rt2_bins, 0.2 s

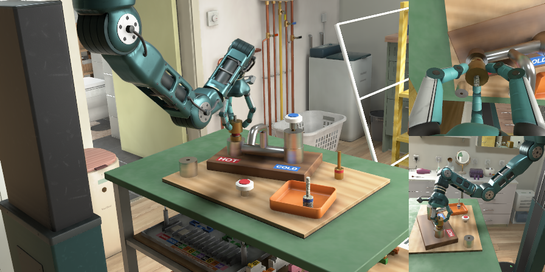R 588 147 146, 0 0 -100, -43 -90 0, 39, tips 0 -27 152, 24 14 152, -24 14 153. Base. Camera -512 -925 631, 63 70 -32, 73 -68 -6

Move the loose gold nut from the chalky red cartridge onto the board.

0 128 128 150 128 128 128 213 128 128 128 128 128 128 128 128 128 128 128 128
